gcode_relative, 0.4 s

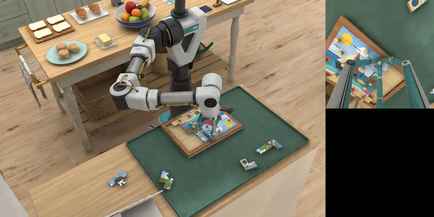R 526 -203 38, 0 0 -100, 19 -98 0, 7, tips 0 -11 198, 9 4 199, -8 5 198. Base. Camera 1322 -860 1193, -64 35 -69, 53 84 -7

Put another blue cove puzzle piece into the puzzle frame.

G91 G1 X0.8 Y-0.1 Z3.7 A0.0 B0.0 C0.0 S13.7
M100 (thumb) 0.0 -6.9 1.2
M100 (index) 7.6 3.8 1.6
M100 (middle) -7.6 4.0 1.5
